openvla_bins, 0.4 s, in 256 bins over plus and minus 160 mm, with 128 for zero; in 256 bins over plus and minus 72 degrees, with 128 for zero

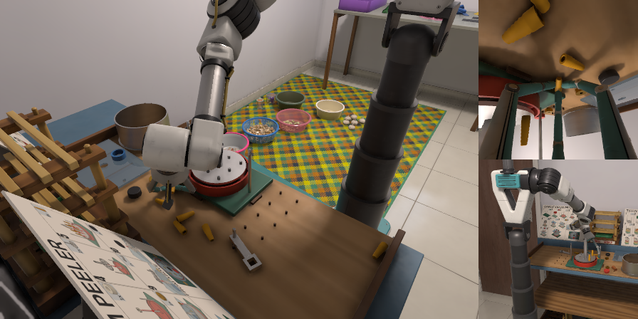R -178 69 808, -16 31 94, -87 -50 2, 13, tips 0 -12 198, 11 8 199, -12 7 198. Base. Camera 567, -2 -80 -60

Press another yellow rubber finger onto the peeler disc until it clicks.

129 116 119 127 128 125 0 128 128 128 129 127 128 128 128 128 128 128 128
